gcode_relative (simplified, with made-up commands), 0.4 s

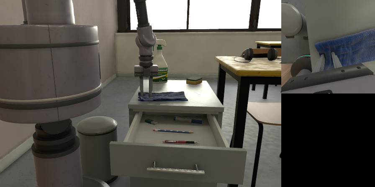R 443 141 128, 0 0 -100, 92 -40 0, 28. Camera -68 -812 430, 43 86 -26, 89 -45 -1

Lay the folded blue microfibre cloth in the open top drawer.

G91 G1 X6.1 Y-2.8 Z0.0 A0.1 B0.2 C0.0 S20.4
